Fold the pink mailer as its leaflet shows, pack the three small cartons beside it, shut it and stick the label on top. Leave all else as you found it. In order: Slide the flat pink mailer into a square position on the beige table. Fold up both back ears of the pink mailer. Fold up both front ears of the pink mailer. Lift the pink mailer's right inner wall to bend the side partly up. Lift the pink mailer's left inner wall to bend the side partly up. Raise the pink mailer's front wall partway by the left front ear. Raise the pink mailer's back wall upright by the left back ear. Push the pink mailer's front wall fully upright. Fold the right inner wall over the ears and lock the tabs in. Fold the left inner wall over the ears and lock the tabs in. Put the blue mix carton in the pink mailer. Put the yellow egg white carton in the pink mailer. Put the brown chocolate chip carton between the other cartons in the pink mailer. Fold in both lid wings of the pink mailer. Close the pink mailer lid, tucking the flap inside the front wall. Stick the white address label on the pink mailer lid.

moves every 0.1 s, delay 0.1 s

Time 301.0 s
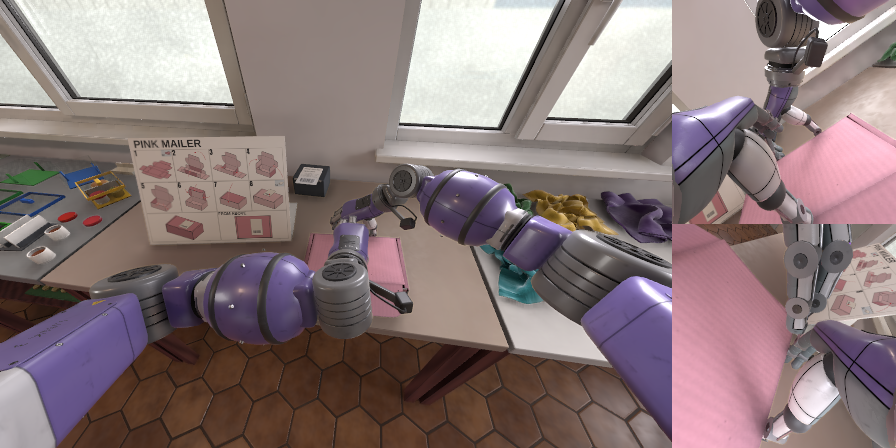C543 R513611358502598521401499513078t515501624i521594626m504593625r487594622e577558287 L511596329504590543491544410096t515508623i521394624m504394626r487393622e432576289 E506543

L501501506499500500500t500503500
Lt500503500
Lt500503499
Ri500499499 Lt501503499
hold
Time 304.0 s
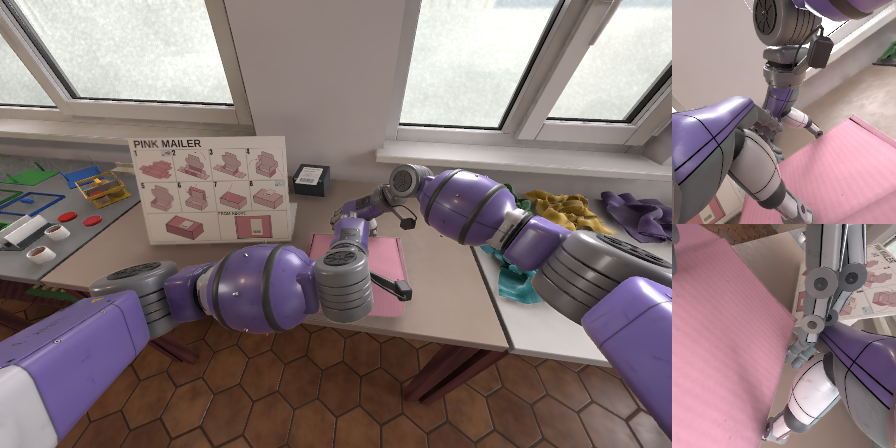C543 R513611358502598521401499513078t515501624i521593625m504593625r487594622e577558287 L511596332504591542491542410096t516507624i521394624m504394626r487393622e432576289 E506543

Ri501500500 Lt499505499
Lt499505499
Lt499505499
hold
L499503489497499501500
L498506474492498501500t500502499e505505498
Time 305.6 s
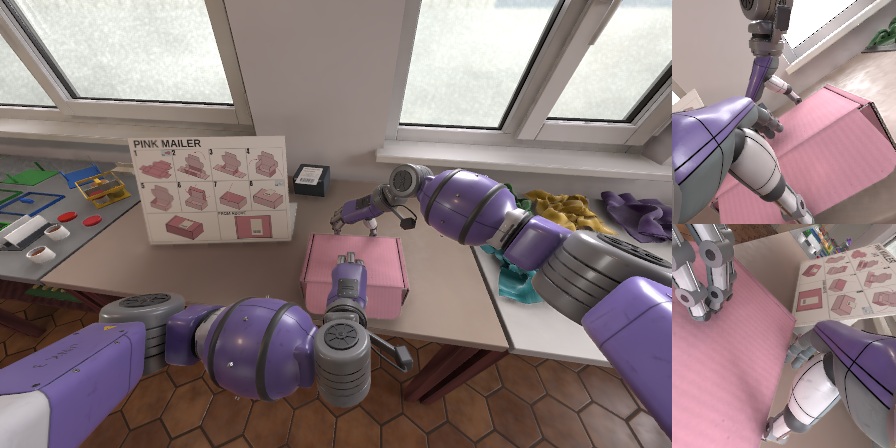C543 R513611358502598521401499513078t515501624i521593625m504593625r487594622e577558287 L510611314504588548493548413096t515513623i521394624m504394626r487393622e431585281 E506543

L500506501507500499500
L500502501503500500500
Ri501500500
L500500501t500497500
hold
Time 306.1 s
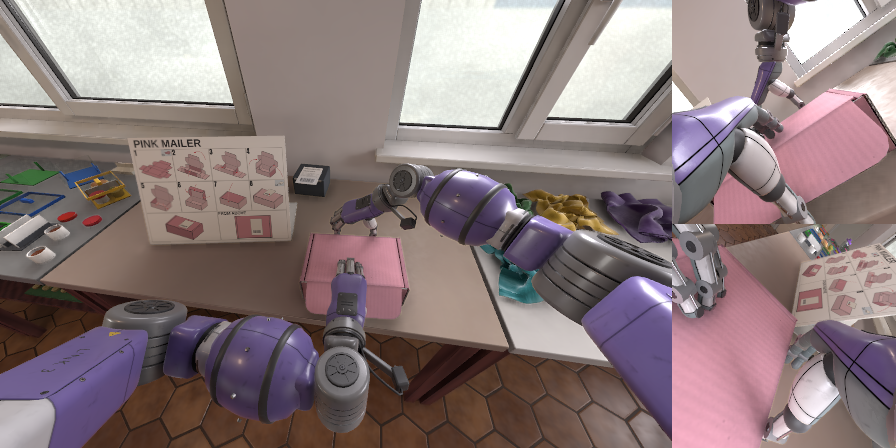C543 R513611358502598521401499513078t515501624i520593625m504593625r487594622e577558287 L510612315504583556493556417096t515514622i521394624m504394626r487393622e431586280 E506543

Lt501497501
Lt502498501
Lt502500500
Lt500502499
Lt500502499
Ri501500500
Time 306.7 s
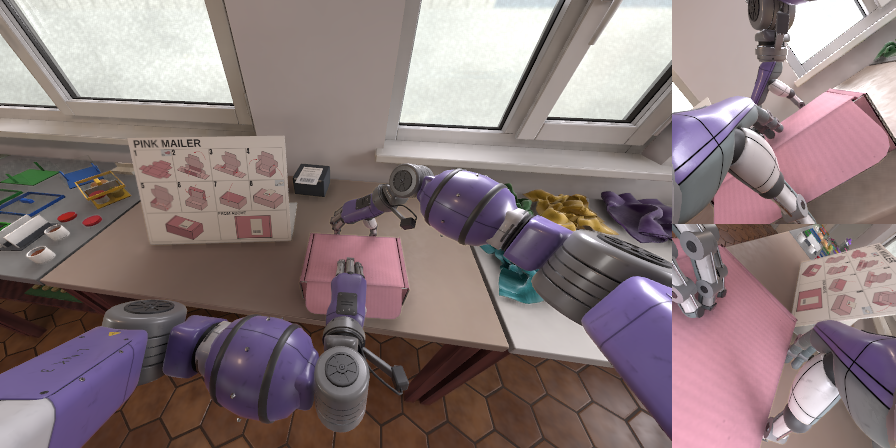C543 R513611358502598521401499513078t515501624i521593625m504593625r487594622e577558287 L510612315504583556493556417096t516517620i521394624m504394626r487393622e431586280 E506543

Lt500499500
Lt499498500
Lt498498500
L501497504
L501494510
L501488515499499500500
Rt501499500 L501484517497499500500t499495503
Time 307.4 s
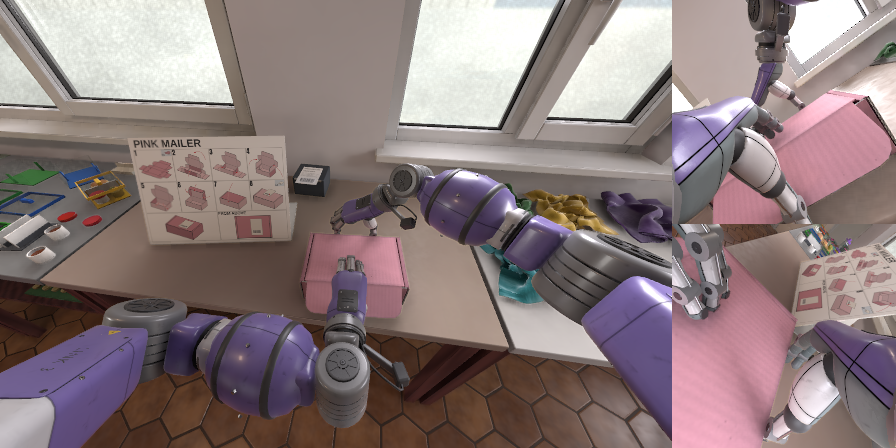C543 R513611358502598521401499513078t514501624i521594625m504593625r487594622e577558287 L510611316505583555493555417096t515521617i521394624m504394626r487393622e431586281 E506543

L501484516497500500500
Rt502499500 L500485514497500500500e500488510
L500487513497500500500t499492502
Ri502499500 L501487513497500501500
Ri502499501 L501484514496500501500t499495502
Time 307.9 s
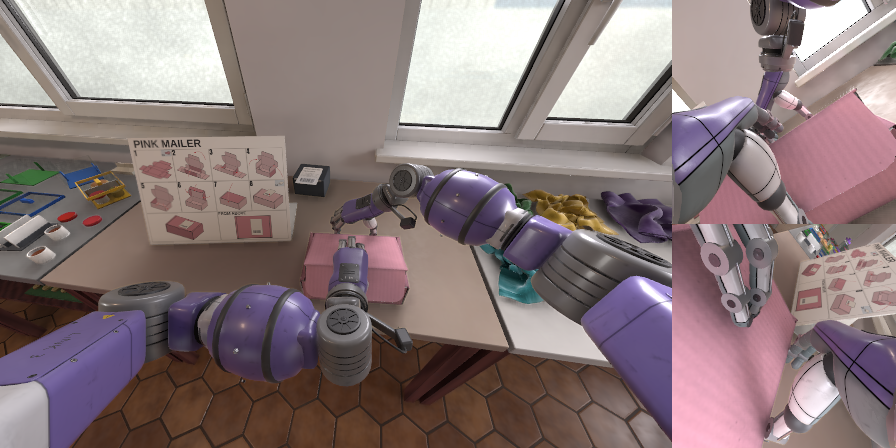C543 R513611358502598521401499513078t514501624i520594625m504593625r487594622e577558287 L511604323504587550494550414096t515518620i521394624m504394626r487393622e432581285 E506543

Rt503499500 L500482514496500500500
L500483512497500500500t499496502
Ri502499500 L500488510498500500500t499496502
L501493511498500501500t499496501
Ri502499500 L501498513498500500500t499494502
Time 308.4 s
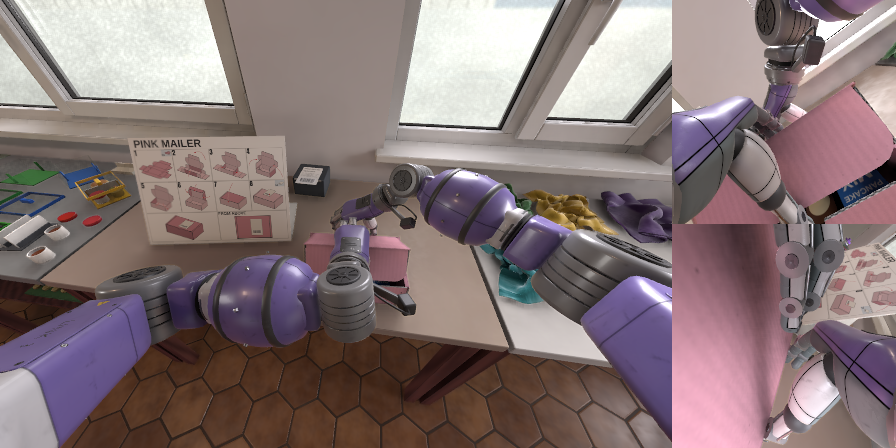C543 R513611358502598521401499513078t515500624i521594626m504593625r487594622e577558287 L511596329504590544493544410096t514516621i521394624m504394626r487393622e433577289 E506543

L500501510499500500500t500492502
Rt503499500i502499500 Lt500491503
Lt500490503
hold
Lt500493502
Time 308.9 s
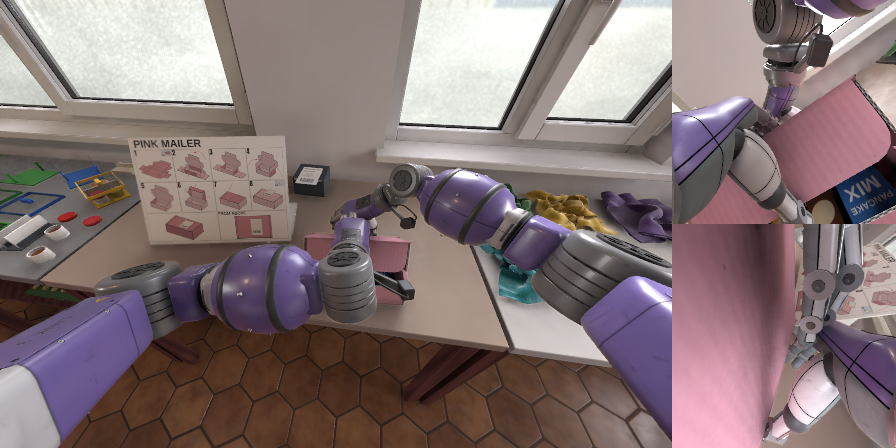C543 R513611358502598521401499513078t515500624i521593625m504593625r487594622e577558287 L511596332503591542493542410096t515511623i521394624m504394626r487393622e433576290 E506543

hold
Rt502500500 Lt500495501
hold
Rt501500500 Lt501496501
Lt501497501
Lt501498501
hold
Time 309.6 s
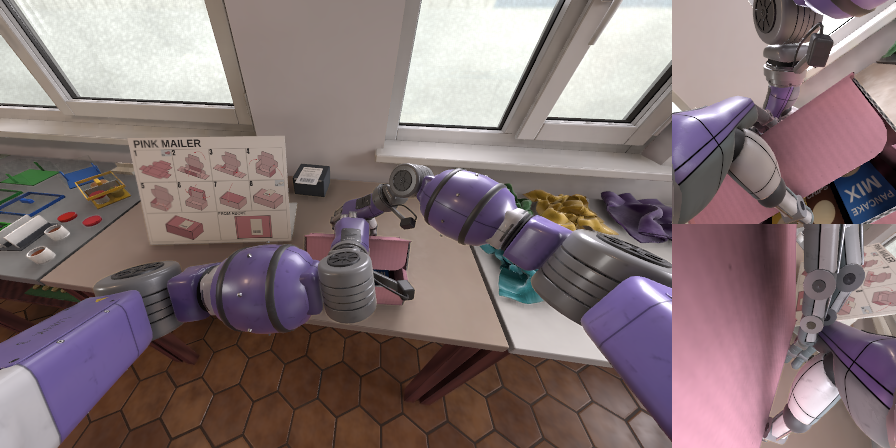C543 R513611358502598521401499513078t515500624i521593625m504593625r487594622e577558287 L511596332503591542493542410096t515508624i521394624m504394626r487393622e433576290 E506543

Lt500498500
Ri501500500 Lt500498500
Lt500499500
Lt500499500
hold
Lt500499500
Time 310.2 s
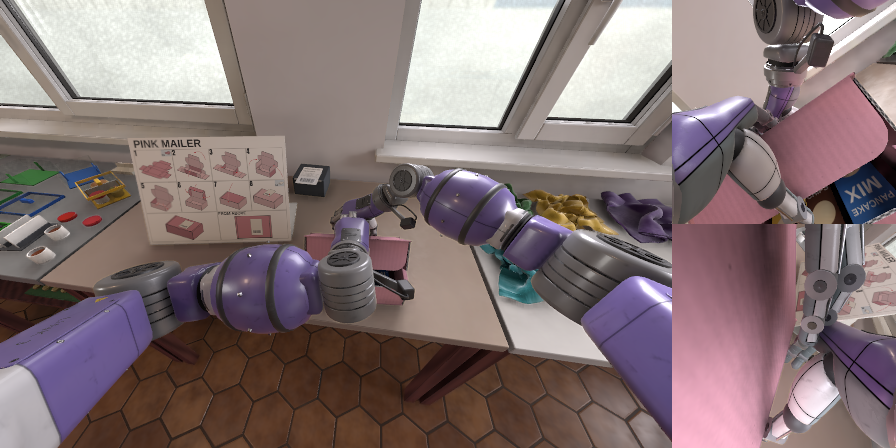C543 R513611358502598521401499513078t515500624i522593625m504593625r487594622e577558287 L511596332503591542493542410096t515509624i521394624m504394626r487393622e433576290 E506543

hold
Rt501500500i500499500 Lt500499500
hold
hold
Rt500499500
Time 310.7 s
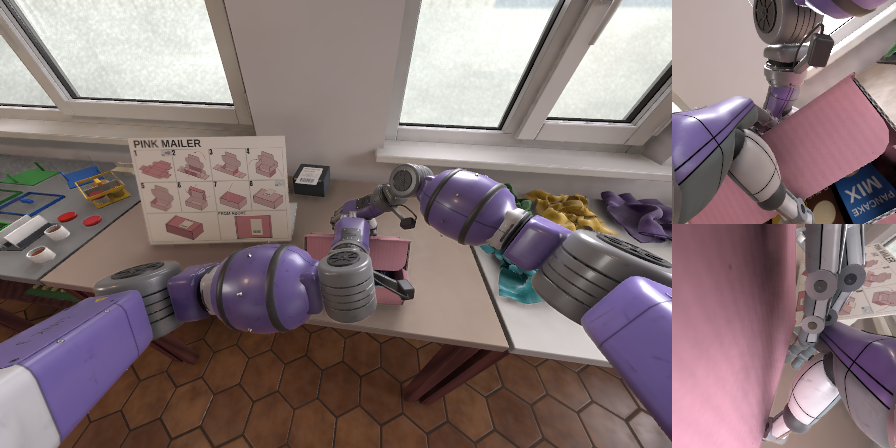C543 R513611358502598521401499513078t515500624i521593625m504593625r487594622e577558287 L511596332503591542493542410096t516509623i521394624m504394626r487393622e433576290 E506543

Ri501500500 Lt500499500
hold
Rt501500500 Lt500498500
Lt500497502i500501501
L500502500498500500500t499493502i500510501m500506499r500506500
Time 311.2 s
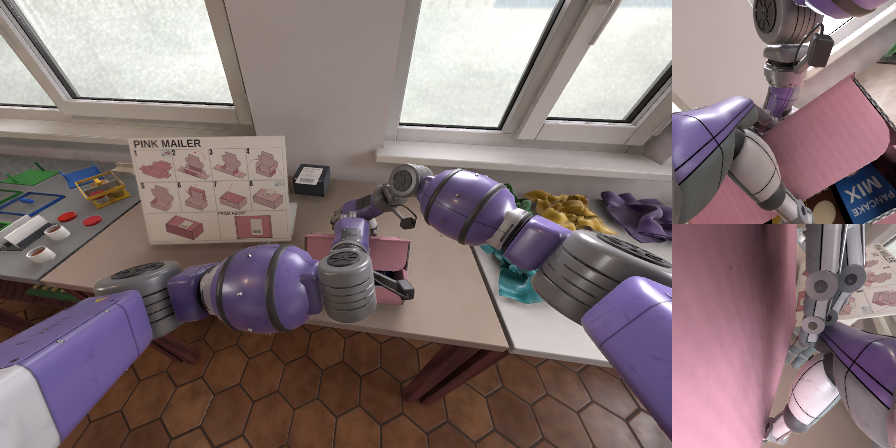C543 R513611358502598521401499513078t515500624i521593625m504593625r487594622e577558287 L511596332503591542493542410096t516509623i521394624m504394626r487393622e433576290 E506543

Ri501501500 L501506499496499500500t499494502m500511500r500512500e502498502
L501508499495499501500t500498501m500511500r500511500
L500508499495499501500i500504500m500505500r500504500
L500506499495499500500t501497501m500499500r500505500
L500505499495499500500t501489502i500505501m500499500
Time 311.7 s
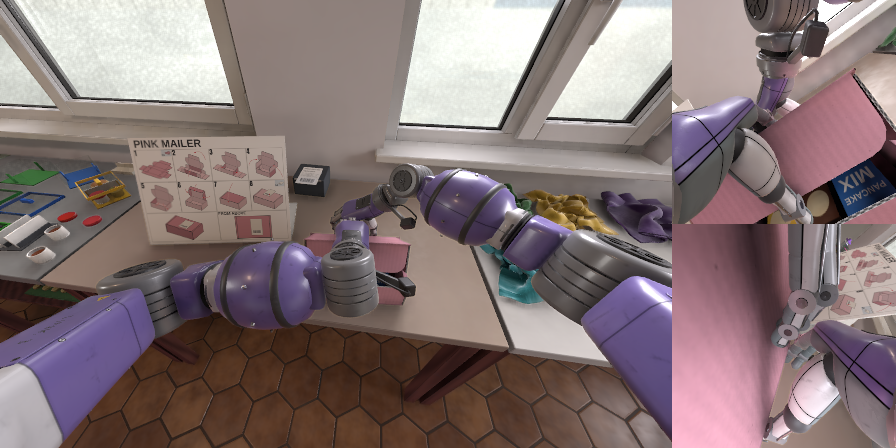C543 R513611358502598521401499513078t515500624i521593625m504593625r487594622e577558287 L511599331502594535494535407088t514509624i521406625m504405625r488405622e434575290 E506543

L500503499495500500500
Ri501500500 L500503499495500501500t501492501i500506501m500502500r500501500
L500504499494500501500t500495501m500502500
L500505499494500500500
L500507498495500500500
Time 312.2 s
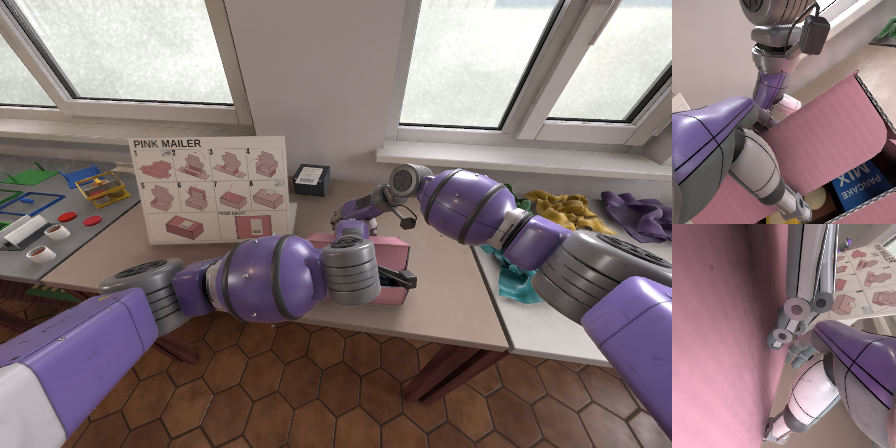C543 R513611358502598521401499513078t515500624i521593625m504593625r487594622e577558287 L511599331502596528495528404086t515504625i521404625m504403625r487405621e434575290 E506543

L500509497
L500510497
Rt502500500 L500510498498500501500
L500509499
L500505500499500500500
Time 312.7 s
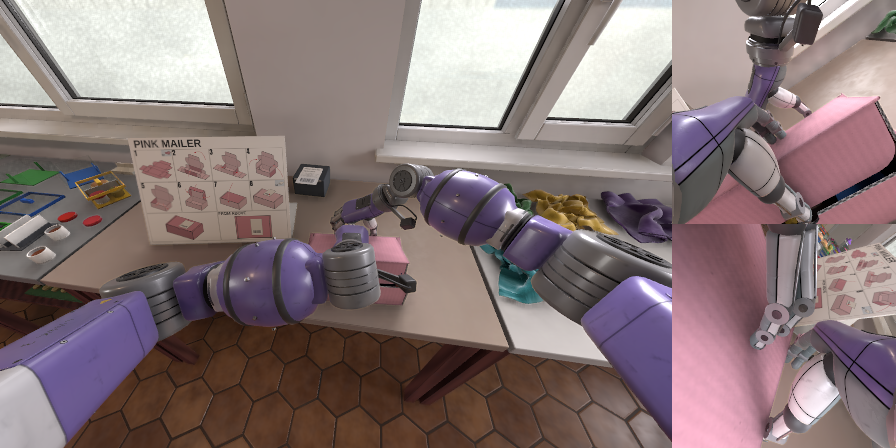C543 R513611358502598521401499513078t515500624i521593625m504593625r487594622e577558287 L511602330501596527495527404083t515504625i521408625m504405625r488407622e435577290 E506543

hold
hold
L500503498494500501500
L500503496489501501500
L500503494486501501500
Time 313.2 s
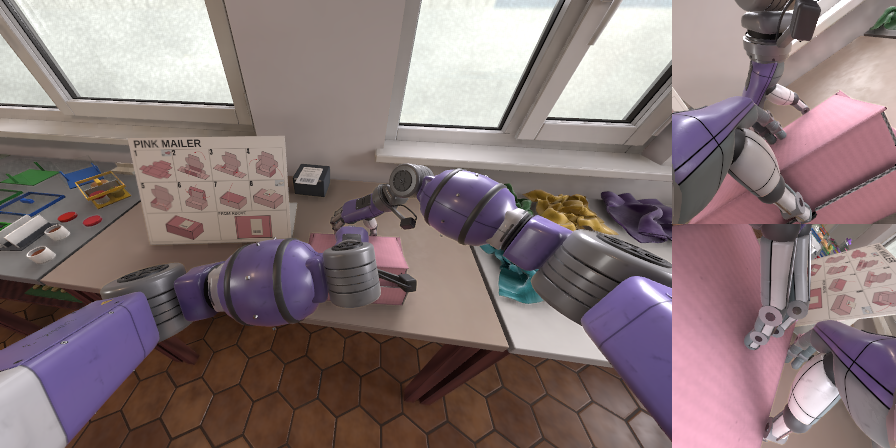C543 R513611358502598521401499513078t515500624i521593625m504593625r487594622e577558287 L511603329501598522495522403083t515504625i521407625m504405625r488407622e435577289 E506543

L500504493486500501500
L500505493488500501500t500493501r500501500e503497503
Rt499500500i499500500 L500506494491501501500t500493501
L499507495493500501500t500492501i500505501m500504501
L499508494493500501500t500492501i500507501r500501500
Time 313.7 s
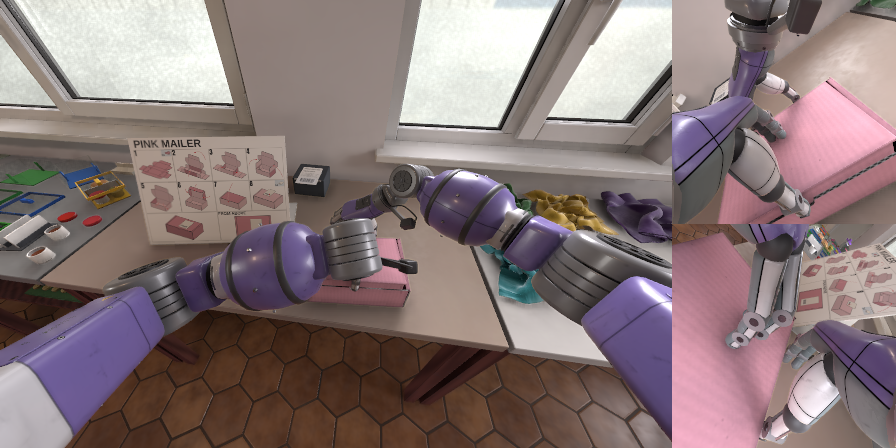C543 R513611358502598521401499512078t516500624i521593625m504593625r487594622e577558287 L511604325500600503494503400079t515498626i521407626m504401625r488408622e436576291 E506543

Rt499500500 Lt500492501m500506501r500502500
L500503498497500500500t500494500i500505500m500505500r500499500
Lt500495500i500504500r500499500
Lt500495499i500504500m500505500r500499500
Lt501494499i500505500m500505500
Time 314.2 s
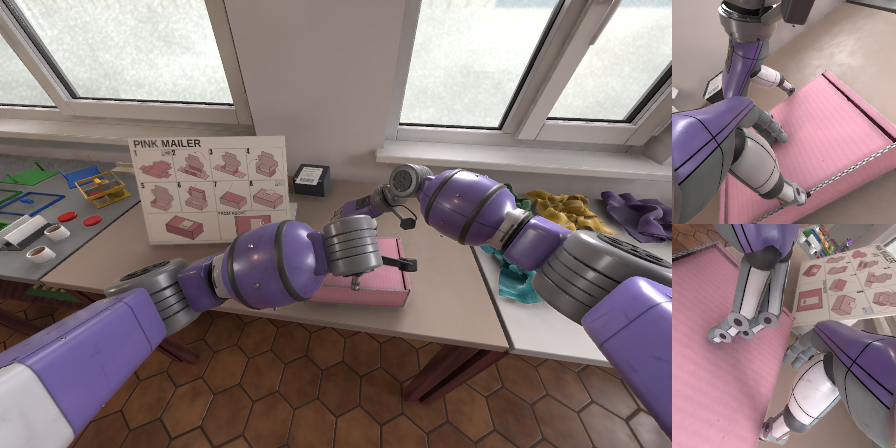C543 R513611358502598521401499512078t515500624i521593625m504593625r487594622e577558287 L511605324500600499494499400064t515489627i521413626m504406625r488408622e437576290 E506543

Lt501494499m500505500r500501500
Lt500514498i500492499m500498500r500498500
Li500490499
L500500500500500500500i500489499
Lm500497500
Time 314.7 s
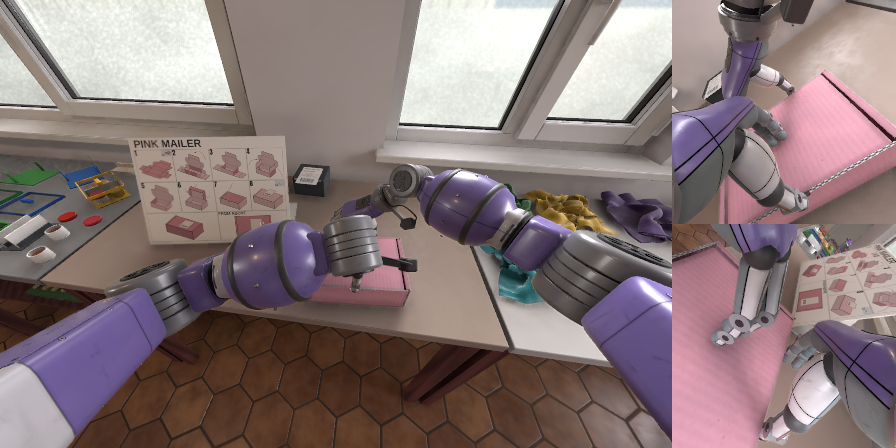C543 R513611358502598521401499512078t515500624i521593625m504593625r487594622e577558287 L511605324500600499494499400074t515497625i521407625m504409625r487407622e437576291 E506543

Li500501500m500498500
hold
hold
L499501500i500501500
Lm500501500
L499501500499500500500
